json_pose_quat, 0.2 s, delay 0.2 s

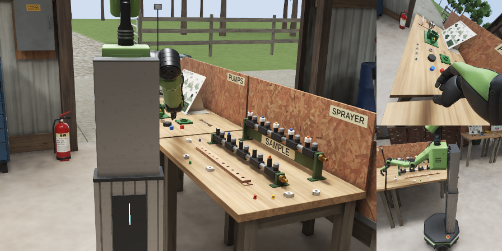R 716 -264 125, 0 0 -100, 97 -26 0, 19, tips 15 30 124, 23 64 125, 7 64 126, -10 40 66. Base. Camera -1695 9 743, 95 -14 -27, -14 -99 2
{"arm": {"position": [0.716, -0.264, 0.125], "rotation": [0.001, -0.794, -0.608, -0.001], "gripper": 0.019, "thumb": [0.015, 0.030, 0.124], "index": [0.023, 0.064, 0.125], "middle": [0.007, 0.064, 0.126], "ring": [-0.010, 0.040, 0.066]}, "base": [0.000, 0.000, 0.000]}

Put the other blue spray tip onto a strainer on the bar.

{"arm": {"position": [0.684, -0.318, 0.098], "rotation": [0.000, -0.836, -0.549, 0.000], "middle": [0.006, 0.064, 0.125], "ring": [-0.010, 0.040, 0.065]}}
